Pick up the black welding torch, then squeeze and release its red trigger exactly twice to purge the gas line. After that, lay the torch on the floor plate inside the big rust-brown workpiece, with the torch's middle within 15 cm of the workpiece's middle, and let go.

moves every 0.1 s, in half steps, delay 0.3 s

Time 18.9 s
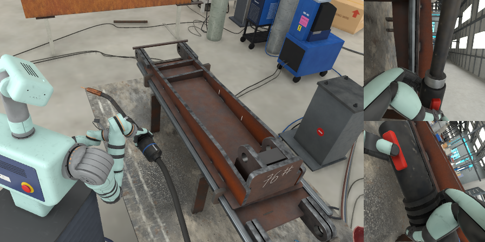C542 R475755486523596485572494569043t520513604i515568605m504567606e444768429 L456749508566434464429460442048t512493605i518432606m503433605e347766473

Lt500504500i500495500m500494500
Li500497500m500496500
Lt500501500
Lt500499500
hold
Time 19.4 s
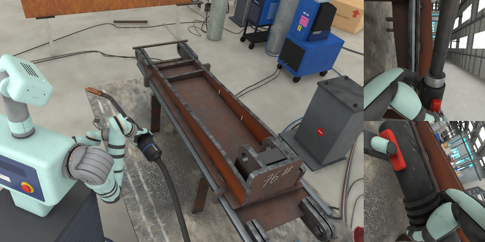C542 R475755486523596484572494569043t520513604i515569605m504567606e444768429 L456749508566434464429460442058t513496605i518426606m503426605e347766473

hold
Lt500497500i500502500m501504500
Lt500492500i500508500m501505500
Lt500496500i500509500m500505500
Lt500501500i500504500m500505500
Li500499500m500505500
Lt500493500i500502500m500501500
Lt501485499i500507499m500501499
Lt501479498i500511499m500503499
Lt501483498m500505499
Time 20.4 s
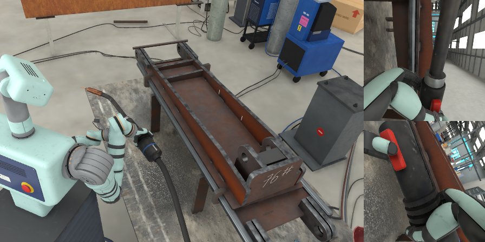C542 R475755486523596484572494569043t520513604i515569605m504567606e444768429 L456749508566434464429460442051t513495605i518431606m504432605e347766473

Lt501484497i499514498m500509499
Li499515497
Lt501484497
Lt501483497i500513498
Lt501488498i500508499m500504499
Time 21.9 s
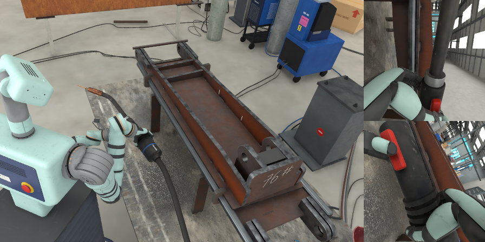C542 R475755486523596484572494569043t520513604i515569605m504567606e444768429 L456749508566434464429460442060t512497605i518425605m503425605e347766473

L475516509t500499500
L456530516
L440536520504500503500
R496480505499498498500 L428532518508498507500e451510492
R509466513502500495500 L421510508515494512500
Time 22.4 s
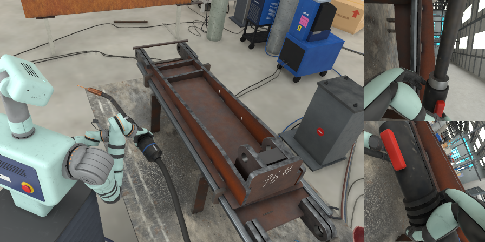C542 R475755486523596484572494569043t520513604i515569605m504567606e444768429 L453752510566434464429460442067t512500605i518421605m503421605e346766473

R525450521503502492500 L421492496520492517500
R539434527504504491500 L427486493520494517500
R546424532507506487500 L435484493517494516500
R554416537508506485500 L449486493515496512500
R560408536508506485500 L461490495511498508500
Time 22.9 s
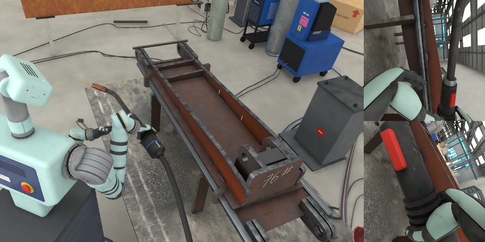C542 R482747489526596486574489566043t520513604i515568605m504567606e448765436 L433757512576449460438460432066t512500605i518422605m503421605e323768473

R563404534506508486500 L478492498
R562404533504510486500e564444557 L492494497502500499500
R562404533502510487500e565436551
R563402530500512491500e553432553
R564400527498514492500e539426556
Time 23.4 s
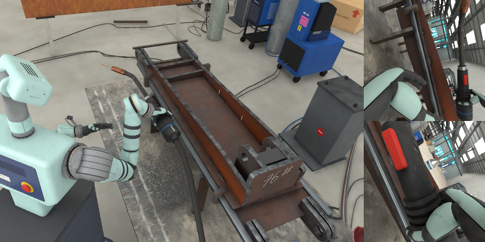C542 R498729498534593489578478558043t520513604i515568605m504567606e458756449 L425755511581458458443461428066t512500605i518421605m503421605e312765476

R565404529496514493500e535424549
R570412533495514496500e547420534
R577426539495514496500e559420518
R585444546498514496500e561422504
R590462550501512497500
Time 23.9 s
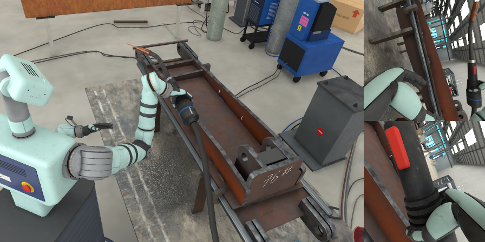C542 R521707506537592483586474545043t520512604i515568605m504567606e474733464 L425755511580458458442462428066t512500605i518422605m503421605e313766475

R586478552501512497500 L495496498
R578488549501510497500
R565490542501508497500
R554490535501506497500
R540488529502504499500
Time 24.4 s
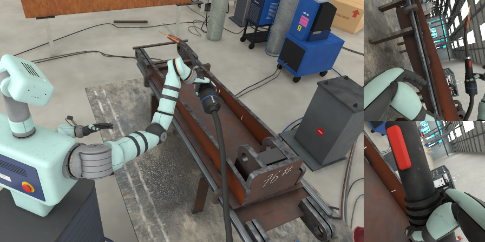C542 R544703518534592478591475533043t520512604i515568605m504567606e486715465 L425755511580458458442462428066t512500605i518422605m503421605e312766476

R526484520
R510480511501498497500
hold
R490480503501496497500
R489480501
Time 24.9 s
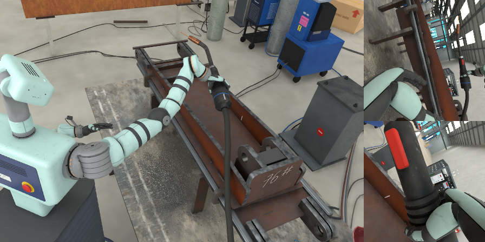C542 R559705525531592476593475526042t521513604i515568605m503567606e489696467 L425755511580458458442462428066t512500605i518422605m503421605e312766475

hold
hold
hold
R489484501 L495502498
R490496503e496506509 L496512500e504516500
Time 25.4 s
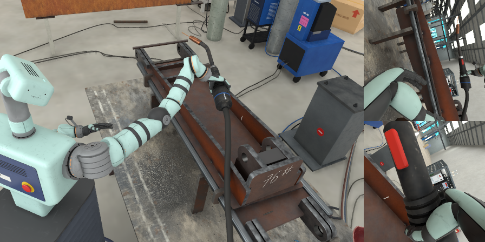C542 R559705526532592477593474526042t521513604i515568605m503567606e489696467 L425755511580458458442462428066t512500605i518421605m503421605e312766475

R490512503e496528514 L496526500e504534500
R491528505e497550515 L496542500498500501500e504546498
R493536504497498499500e497558515 L497548499e508550494
R492534502e497558515 L497546499e507550496
R493524499e499554516 L496538497e502546504
R492522497e499552516 L494538497e500546504
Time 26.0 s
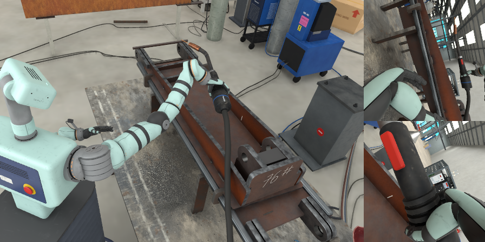C542 R559712526532592477593474527042t521513604i516568605m503566606e489704469 L425762511581458458443461428066t512500605i518422605m503421605e313772474

R490522498e498552517 L495538498e500546504
R491520500e499550519 L496534497e501544506
R493522499e499548519 L496534497e499544507
R495520498e497548520 L497534499e499544507
R493520499t499534489i500483498e494548523 L497534499e499544507
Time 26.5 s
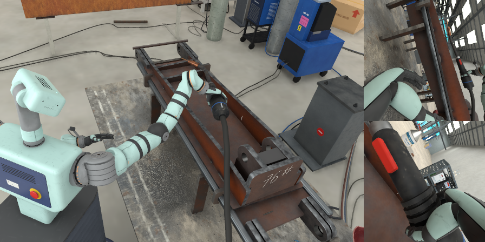C542 R559725526532592476593474527041t520513604i517568605m502566606e489723473 L425775511581458458443461428066t512500605i518422605m503421605e313785474

R492516497e491548525 L495532498e498544510
R492504497e492540527 L495522498502500499500e493542517
R492490497e490526523 Le496526518
R492480497e490502512 L496494497
Re495492503
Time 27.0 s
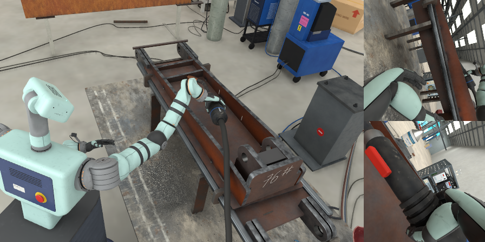C542 R559736526532591476593474527041t519514603i517569605m502566605e487742479 L425786511581458458443461428066t512500605i518421605m503421605e312800477

R492482497503498501500t501533490i500482498
hold
hold
hold
hold
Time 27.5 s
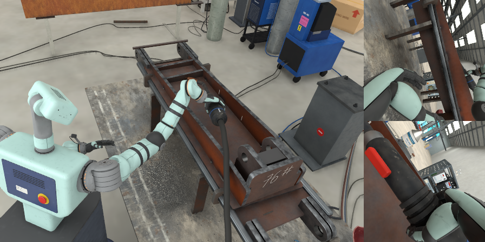C542 R558735525533591476593474527040t519514603i516569605m502566605e486744481 L425786511581458458443462428066t512500605i518422605m503421605e311801479

R505496497505502504500
R521506493506504508500
R532514492507504510500
R536518490508504511500
R534520491508504511500
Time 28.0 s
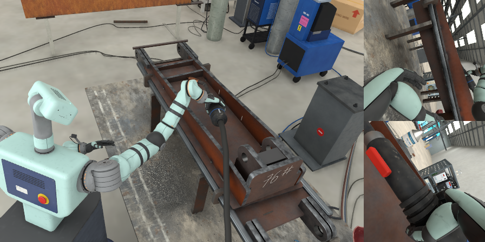C542 R560736525531592477593475527040t520514603i516569605m502566605e487743481 L425786511581458458442462428066t512500605i518422605m503421605e311801478

R532524492507502510500
R530524493504502507500 L497498499
R529524494503502505500
R527522495505500504500
R525520496505500504500
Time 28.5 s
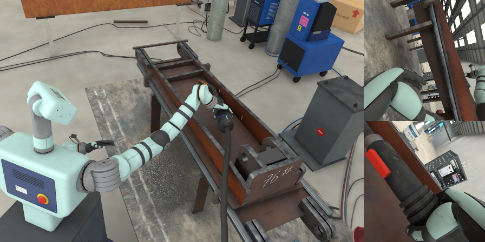C542 R569744524521596480596483521040t520514603i516569605m502565605e492738477 L425786511581458458442462428066t512500605i518421605m503421605e311801478

R521518498t503533490i499482498m502489497
R517514498503502501500
R511510499
Rt506535489i500485498m500490497
hold
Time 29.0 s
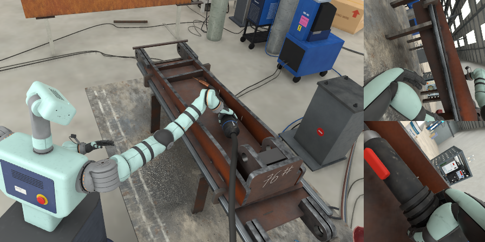C542 R575750522517597482597487519040t517513603i516567605m503565605e496733475 L424786511580458458442462428066t512500605i518421605m503421605e311801478

hold
hold
Rt500535490i501485499m501490497
hold
hold
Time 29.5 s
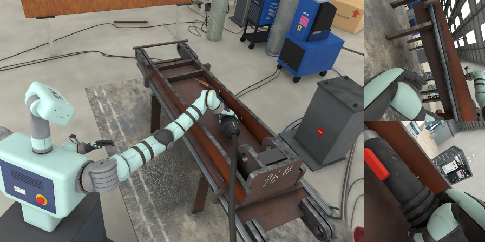C542 R576750522517597483597487519040t517513603i515566605m503564605e497732474 L424786511580458458442462428066t512500605i518422605m503421605e311801478

R504504498t501532492i501486499m500491497 L504498498
R501508497t501515498i500493500m500496499
R500508496t501500500i499500500m501500500
R495504496t500499500i500501500m500501500
R493500495i500502500m500502500
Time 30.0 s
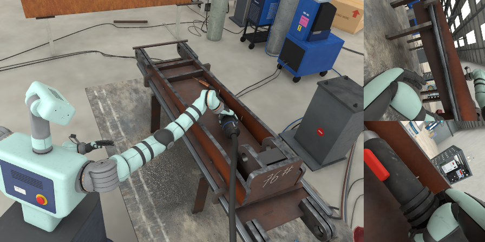C542 R576750522517597483597486518041t515512603i516567605m503565605e497732474 L424786511580458458442462428066t512500605i518422605m503421605e311801478

R493498495t500501500i500502500m500503500
R494496492498500501500t500499500i500504500m500504500
R495494494t499492501i501509500m500510500
R495478496t497486501i501513500m500515500
R495456496t496481498i502514499m500517500
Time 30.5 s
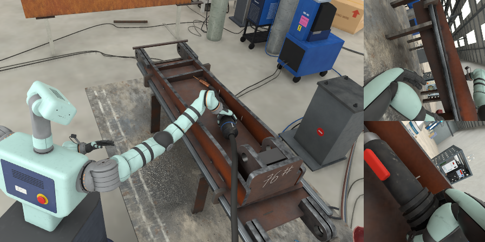C542 R574751522517597483597487518048t516508603i515570606m503567605e496736475 L425786511581458458442462428066t512500605i518421605m503421605e311801478

R495430496t496486496
R490412494501498497500t498493498
R474402489503498494500t500501501
R459400486504498491500t501505502
R442406481506498486500
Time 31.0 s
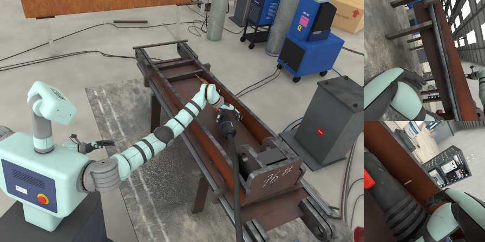C542 R573737522517597483597486519081t512486602i518587605m503587605e495727476 L425786511581458458442462428066t512500605i518422605m503421605e311801478

R431414475506498481500
R425420474506498481500
R425426474506498481500
R435438475505498484500
R450452481505498488500
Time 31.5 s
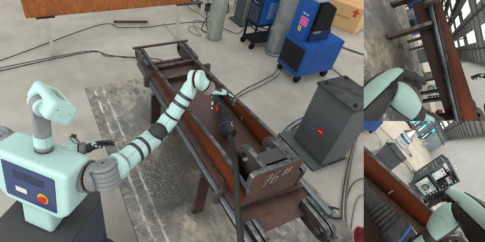C542 R560714518529595489594473520081t513491604i518587605m503587605e489730481 L425786511581458458442462428066t512500605i518422605m503421605e311801478

R470472491503500494500
R488488495
hold
R499498498
hold
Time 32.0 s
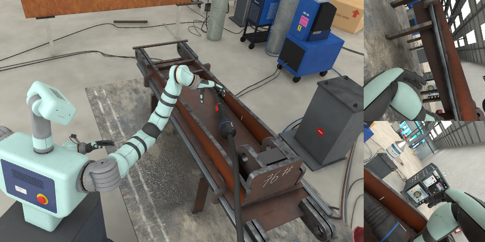C542 R548702513540591494590461520081t513491604i518587605m503587605e482733485 L425786511581458458442462428066t512500605i518422605m503421605e311801478

hold
R498498496
hold
hold
hold
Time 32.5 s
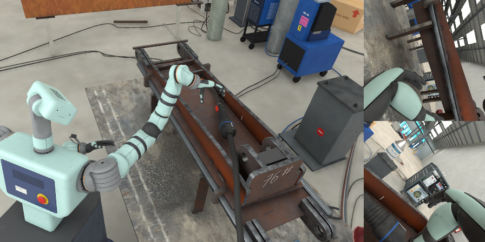C542 R548702513540591494590462520081t513491604i518587605m503587605e482733485 L425786511581458458442462428066t512500605i518422605m503421605e311801478

hold
hold
hold
hold
hold
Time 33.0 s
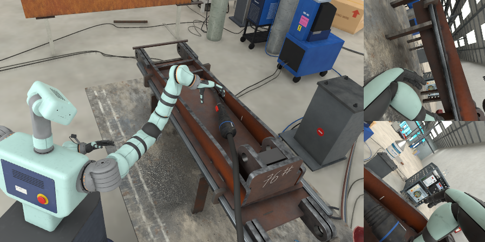C542 R548702513540591494590462520081t513491604i518587605m503587605e482733485 L425786511581458458442462428066t512500605i518421605m503421605e311801478

done
